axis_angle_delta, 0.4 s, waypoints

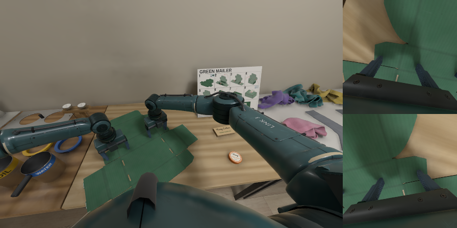R 529 -8 15, 0 0 -100, 42 -91 0, 90. L 433 194 19, -1 0 -100, 42 -91 -1, 90. Base. Head -10 43. Camera 110 -15 535, 72 -13 -68, -18 -98 0

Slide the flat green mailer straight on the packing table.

right position: 0.0 -0.3 -1.0; rotation: -0.34 -0.11 -0.93 0.8; gripper: 9.0
left position: 0.3 -0.1 -1.1; rotation: -0.16 -0.48 -0.87 0.6
base: 0.0 0.0 0.0
head: 0.2 -0.1
